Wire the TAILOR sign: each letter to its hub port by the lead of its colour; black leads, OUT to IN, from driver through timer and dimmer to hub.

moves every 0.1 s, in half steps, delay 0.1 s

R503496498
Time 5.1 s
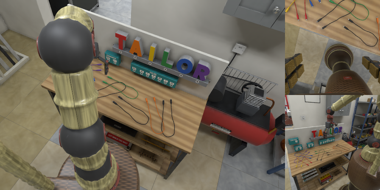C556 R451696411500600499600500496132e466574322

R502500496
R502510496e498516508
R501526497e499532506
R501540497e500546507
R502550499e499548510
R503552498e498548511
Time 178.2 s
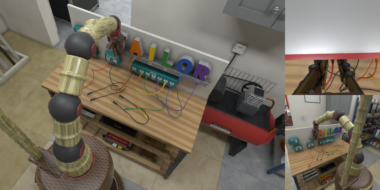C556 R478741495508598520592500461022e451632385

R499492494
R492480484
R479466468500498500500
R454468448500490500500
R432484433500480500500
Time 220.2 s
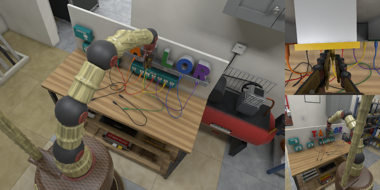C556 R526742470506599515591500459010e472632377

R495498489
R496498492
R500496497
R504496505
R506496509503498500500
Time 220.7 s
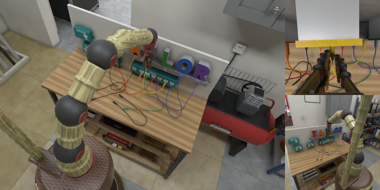C556 R526742469506599513592500460010e472632377

R504494508504500498500
R503494507508500496500
R504494508508500496500
R504492508
R504492508506500499500
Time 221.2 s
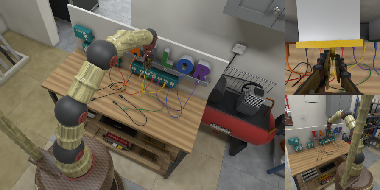C556 R526742470507599516592500460010e472632376

hold
hold
R500494500497498500500
R496496492492498501500
hold
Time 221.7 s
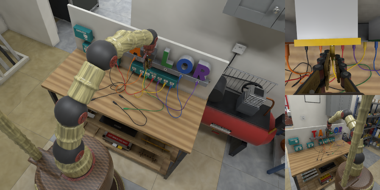C556 R527742470506599515592500461010e472632377

R496498492497498500500
R500496497
R504496505
R504494508503500500500
R503494507506500499500
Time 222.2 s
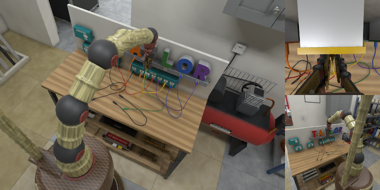C556 R527742470505599512592500462010e472632378

R502492504508500496500
R502490504510500497500
R504488505510500497500
R503488507508500496500
hold
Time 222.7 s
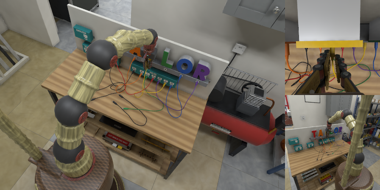C556 R527742470506599516592500462010e472631376

R503492510504500498500
hold
hold
hold
R500496500503502500500
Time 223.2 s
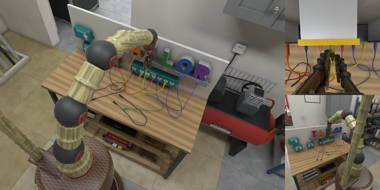C556 R527742470507598516592500462010e472631376

R496496492500502500500
R496498492499502502500
hold
R497500498
R500498503500500500500
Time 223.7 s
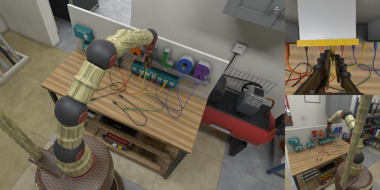C556 R527742470507598516592500461010e471631375

R501498506
R503496507503500500500
R504496508506500499500
R504496508507500497500
hold
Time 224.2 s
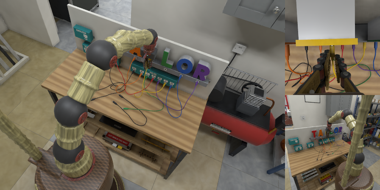C556 R527742470507598517592500461010e472631376

hold
R502496504
R500496500504500498510
R498496499504500498508
hold
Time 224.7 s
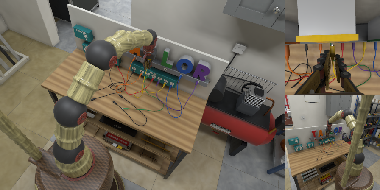C556 R527742470508598518592500460010e471631375

hold
hold
hold
R499496494503500500500
R501500496511502495500
